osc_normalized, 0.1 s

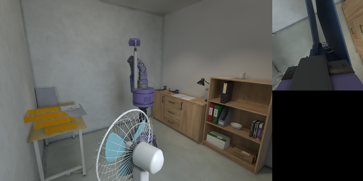R 480 28 312, 39 -7 -92, -1 -100 8, 7. Base. Camera -1905 735 671, 93 -30 -22, -31 -95 0

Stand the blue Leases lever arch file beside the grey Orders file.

[-0.001, 0.010, 0.000, 0.000, 0.000, 0.000, 1.00, 0.085, 0.125, 0.076]
